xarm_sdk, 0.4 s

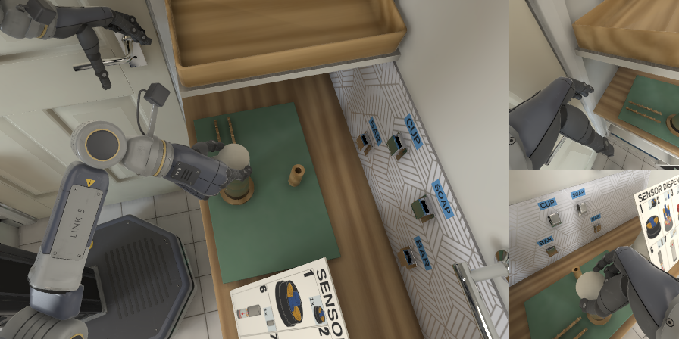R 479 -10 186, 60 31 -73, 46 -89 0, 35, tips 16 12 124, 15 79 125, 6 45 63, -10 43 56, -22 42 51. L 354 226 242, 27 -34 -90, -77 -63 1, 96, tips 15 12 123, 21 -106 124, 4 -106 125, -13 -107 122, -28 -104 102. Base. Camera 410 -261 786, 15 34 -93, 93 -36 2
right.set_servo_cartesian([479.3, -9.7, 186.0, 179.9, -42.9, 27.6])
right.set_gripper_position(312)
right.move_thumb(15.8, 11.7, 124.2)
right.move_index(15.0, 79.3, 125.4)
right.move_middle(6.1, 44.6, 62.9)
right.move_ring(-10.1, 42.8, 56.0)
right.move_little(-21.8, 41.7, 51.1)
left.set_servo_cartesian([353.8, 226.0, 241.6, 179.5, -26.0, -50.4])
left.set_gripper_position(850)
left.move_thumb(15.0, 12.0, 123.1)
left.move_index(21.1, -105.6, 124.2)
left.move_middle(4.0, -106.2, 125.3)
left.move_ring(-12.6, -106.9, 121.5)
left.move_little(-28.2, -104.4, 102.2)
base.move(0.0, 0.0, 0.0)

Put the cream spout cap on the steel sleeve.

right.set_servo_cartesian([479.4, -10.2, 185.4, 180.0, -42.9, 27.6])
right.set_gripper_position(322)
right.move_thumb(15.8, 9.5, 124.2)
right.move_index(15.1, 80.6, 125.5)
right.move_middle(6.1, 44.6, 62.8)
right.move_ring(-10.6, 42.3, 56.5)
right.move_little(-21.1, 41.0, 51.8)
left.set_servo_cartesian([353.7, 226.2, 241.6, 179.5, -26.0, -50.4])
base.move(-0.1, 0.1, 0.0)
